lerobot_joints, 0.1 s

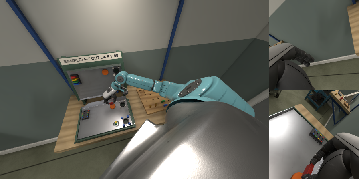R joints 28 44 -30 96 69 -66 -34, 460 -245 102, -1 0 -100, 55 83 -1, 12, tips 15 28 124, 16 66 125, 7 44 63. L joints 11 65 -5 144 49 -88 49, 362 302 255, 0 0 -100, -100 0 0, 96, tips 15 12 123, 21 -106 124, 4 -106 125. Torso joints 436. Base. Head -50 46. Camera 84 -62 634, 45 -53 -72, -76 -65 0
{"right_j1.pos": 27.5, "right_j2.pos": 44.0, "right_j3.pos": -29.5, "right_j4.pos": 96.3, "right_j5.pos": 69.1, "right_j6.pos": -66.0, "right_j7.pos": -33.6, "right_grip.pos": 13, "right_thumb_x.pos": 15.2, "right_thumb_y.pos": 27.8, "right_thumb_z.pos": 124.3, "right_index_x.pos": 15.6, "right_index_y.pos": 66.4, "right_index_z.pos": 125.2, "right_middle_x.pos": 6.6, "right_middle_y.pos": 44.1, "right_middle_z.pos": 63.0, "left_j1.pos": 10.7, "left_j2.pos": 65.3, "left_j3.pos": -5.2, "left_j4.pos": 143.9, "left_j5.pos": 48.5, "left_j6.pos": -88.3, "left_j7.pos": 49.2, "left_grip.pos": 100, "left_thumb_x.pos": 15.2, "left_thumb_y.pos": 12.0, "left_thumb_z.pos": 123.1, "left_index_x.pos": 21.2, "left_index_y.pos": -105.7, "left_index_z.pos": 124.2, "left_middle_x.pos": 4.1, "left_middle_y.pos": -106.2, "left_middle_z.pos": 125.3, "t1.pos": 436.1, "forward.pos": 0.0, "left.pos": 0.0, "turn_left.pos": 0.0, "pan.pos": -49.8, "tilt.pos": 46.0}

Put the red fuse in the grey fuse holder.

{"right_j1.pos": 34.5, "right_j2.pos": 35.8, "right_j3.pos": -33.6, "right_j4.pos": 89.4, "right_j5.pos": 64.2, "right_j6.pos": -66.8, "right_j7.pos": -31.7, "right_grip.pos": 0, "right_thumb_x.pos": 16.3, "right_thumb_y.pos": 40.8, "right_thumb_z.pos": 121.2, "right_index_x.pos": 16.9, "right_index_y.pos": 54.0, "right_index_z.pos": 122.4, "right_middle_x.pos": 6.5, "right_middle_y.pos": 44.1, "right_middle_z.pos": 62.9, "left_j1.pos": 10.6, "left_j2.pos": 65.3, "left_j3.pos": -5.1, "left_j4.pos": 143.9, "left_j5.pos": 48.6, "left_j6.pos": -88.2, "left_j7.pos": 49.2, "left_grip.pos": 100, "left_thumb_x.pos": 15.1, "left_thumb_y.pos": 12.0, "left_thumb_z.pos": 123.1, "left_index_x.pos": 21.2, "left_index_y.pos": -105.7, "left_index_z.pos": 124.2, "left_middle_x.pos": 4.1, "left_middle_y.pos": -106.2, "left_middle_z.pos": 125.3, "t1.pos": 436.1, "forward.pos": 0.2, "left.pos": 0.0, "turn_left.pos": 0.0, "pan.pos": -49.8, "tilt.pos": 46.0}
